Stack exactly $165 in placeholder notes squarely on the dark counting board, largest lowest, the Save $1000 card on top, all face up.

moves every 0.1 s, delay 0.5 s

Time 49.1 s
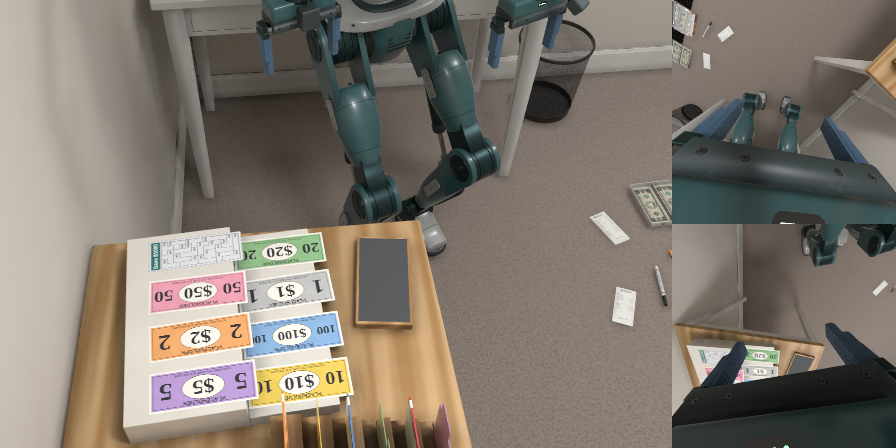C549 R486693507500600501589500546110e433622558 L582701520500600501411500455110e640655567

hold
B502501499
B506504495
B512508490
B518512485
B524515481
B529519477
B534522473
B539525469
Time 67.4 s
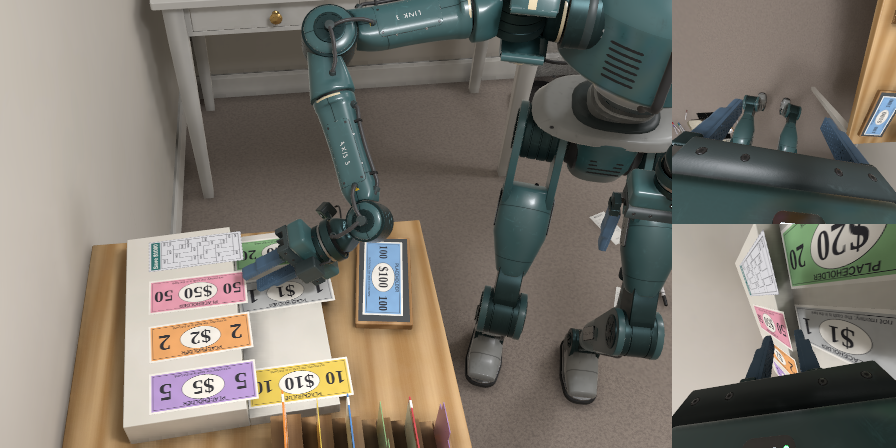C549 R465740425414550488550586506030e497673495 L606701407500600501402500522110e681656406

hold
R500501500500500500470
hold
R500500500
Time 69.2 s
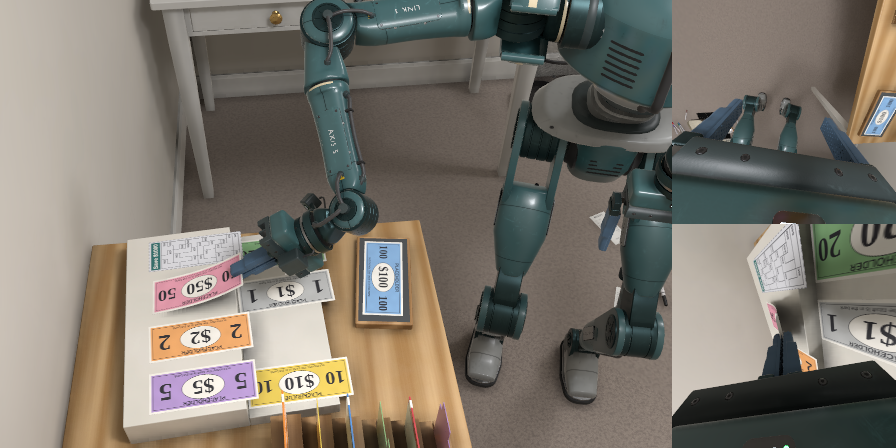C549 R460730425414550488550586506002e497671499 L606701407500600501402500522110e681656406

R551511514500465500500e515505559 Le500499500
R551513514500465499500e520504558
R552512513500465499500e523501552
R552512514500465500500
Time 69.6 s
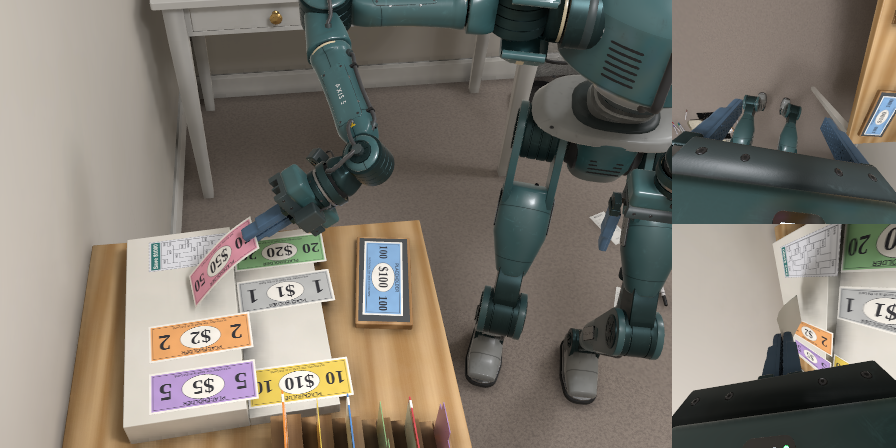C549 R468713427418551474549586515002e496668513 L606701407500600501402500522110e681656406

R551512514500466500500
R548512514501468500500
R542510512501471499500
R529508509500479499500
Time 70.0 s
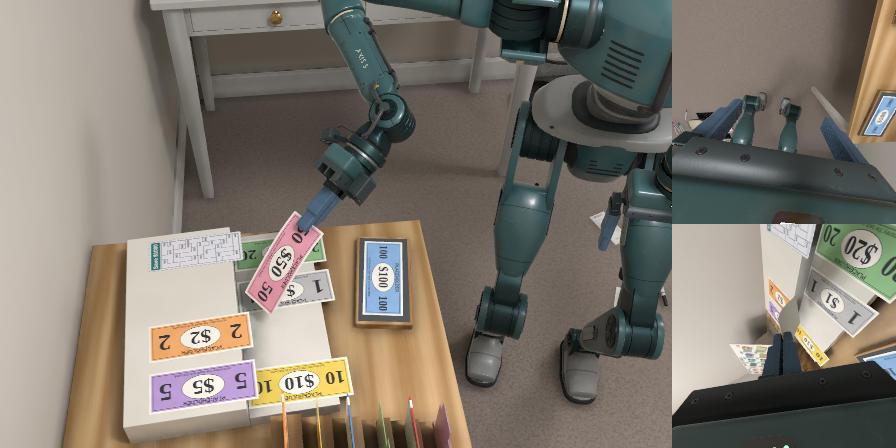C549 R493717434445550434533587538002e505669543 L606701407500600501402500522110e681655406

R517506506500488499500
R509504503500494500500
R504502501501497500500
R502501500
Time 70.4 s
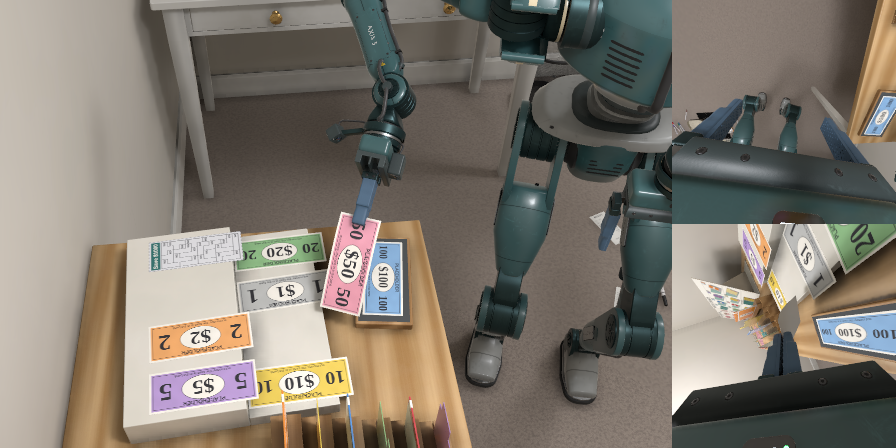C549 R514722439481550416511587549002e513664555 L606701407500600501402500522110e681655406

hold
hold
hold
hold
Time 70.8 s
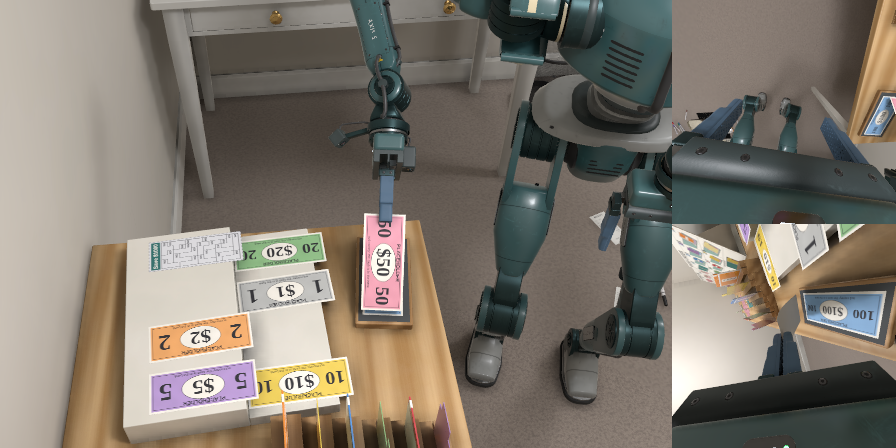C549 R520723441495550413503587550002e514663556 L606701407500600501402500522110e681655406

hold
Re498494497
Re496488495
Re496488493
Re496488494
Re497491494
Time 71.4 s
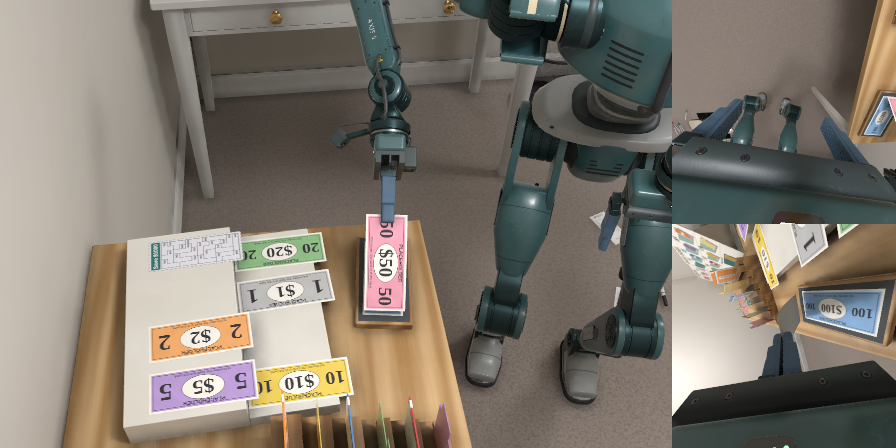C549 R521723441496551414503586550002e514662556 L606701407500600501402500522110e681655406

R500500500500499501500e497490493
Re497490492
Re497489492
Re497489492
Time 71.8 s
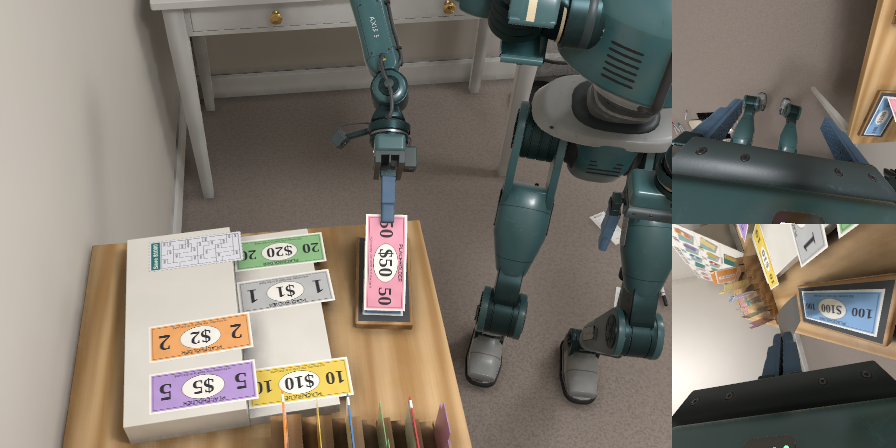C549 R521723441496550414503586550002e512658554 L606701407500600501402500522110e681655406

Re497489490
Re496486489
Re497488488
Re497487488
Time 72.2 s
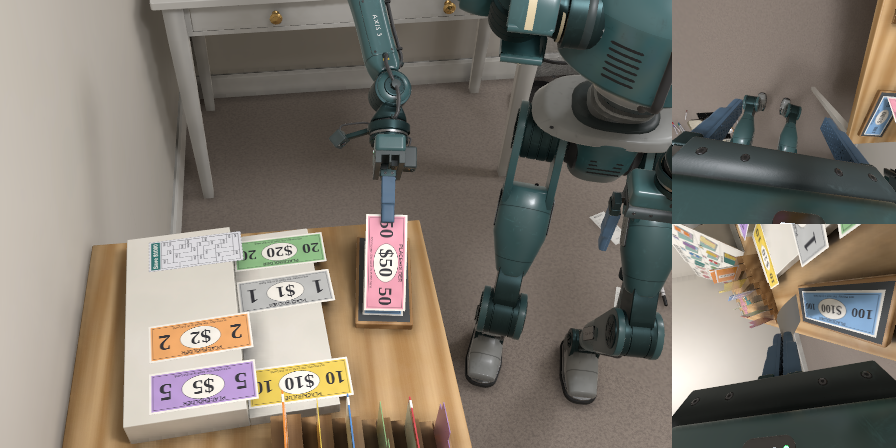C549 R521723441496550414502587550002e511653550 L606701407500600501402500522110e681655406

Re497487487
Re497486486
R499502500e497488485
R499511503e495497486
